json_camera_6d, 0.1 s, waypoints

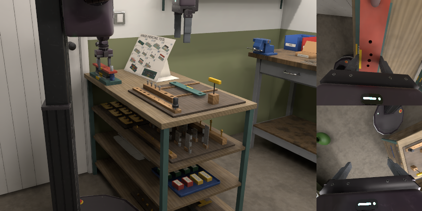R 75 -220 1024, -1 94 33, -18 -33 93, 110. L -355 -248 2119, -1 95 32, 86 -15 48, 56. Base. Camera 1361, 1 -95 -33
{"right": {"position": [0.075, -0.220, 1.024], "rotation": [-0.984, 0.047, -0.172, -0.178, -0.326, 0.928], "gripper": 0.110}, "left": {"position": [-0.355, -0.248, 2.119], "rotation": [-0.504, -0.286, 0.815, 0.863, -0.153, 0.481], "gripper": 0.056}, "base": [0.000, 0.000, 0.000]}

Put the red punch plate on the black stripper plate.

{"right": {"position": [0.075, -0.220, 1.024], "rotation": [-0.981, 0.052, -0.188, -0.195, -0.326, 0.925], "gripper": 0.110}, "left": {"position": [-0.355, -0.250, 2.119], "rotation": [-0.507, -0.287, 0.813, 0.862, -0.156, 0.483], "gripper": 0.072}, "base": [0.001, 0.000, 0.000]}
